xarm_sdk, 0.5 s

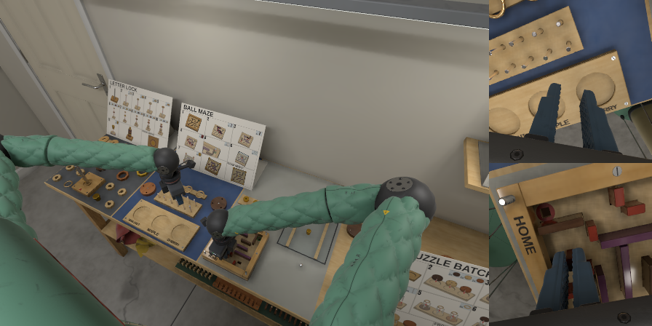R 496 89 36, 0 0 -100, 100 1 0, 7. L 565 326 142, 0 0 -100, -56 -83 0, 22. Base. Camera 148 -210 989, 59 34 -73, 47 -88 -4
right.set_servo_cartesian([495.5, 89.1, 36.2, -179.9, -0.1, 90.4])
right.set_gripper_position(52)
left.set_servo_cartesian([564.9, 325.8, 142.0, -180.0, -0.2, -34.0])
left.set_gripper_position(168)
base.move(0.0, 0.0, 0.0)

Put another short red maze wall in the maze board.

right.set_servo_cartesian([495.4, 88.2, 36.0, -179.9, 0.2, 90.4])
right.set_gripper_position(168)
left.set_servo_cartesian([564.8, 326.0, 142.2, -180.0, -0.1, -34.0])
